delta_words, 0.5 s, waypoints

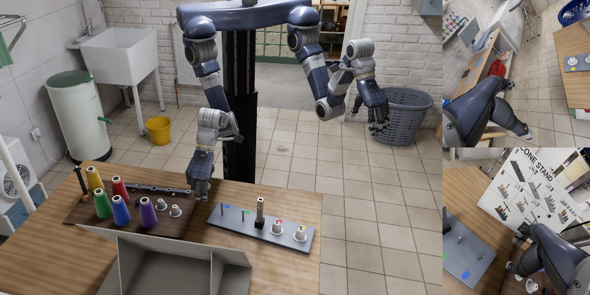R -78 749 830, -4 100 1, -26 0 -97, 44, tips 15 17 125, 24 76 125, 6 76 126, -10 40 66, -21 39 60. L 448 592 973, 0 100 0, -26 0 97, 96, tips 15 12 123, 21 -106 124, 4 -106 125, -13 -107 122, -28 -104 102. Base. Camera 1756, -2 57 82, 100 4 0

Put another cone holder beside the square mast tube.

R left 104 down 42 away 28 tipnear 1 cw 2 tipright 2t500500499i500500500m500500499r500500500l500500500 L right 0 tipaway 0 B500500500
